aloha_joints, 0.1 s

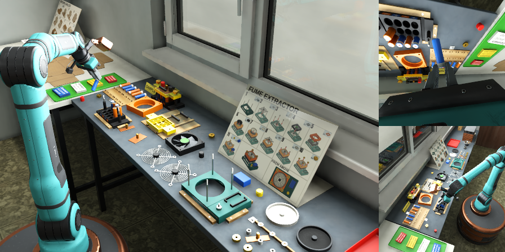R joints -72 -3 108 -21 52 44, 316 596 180, 39 30 -87, -61 79 0, 17. Base. Camera 180 -1197 894, 27 83 -49, 95 -32 -2
[-1.263, -0.056, 1.893, -0.368, 0.901, 0.776, 0.15, 0.000, 0.000, 0.000]

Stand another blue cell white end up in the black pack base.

[-1.344, -0.090, 1.993, -0.791, 0.958, 1.388, 0.00, 0.000, 0.000, 0.000]
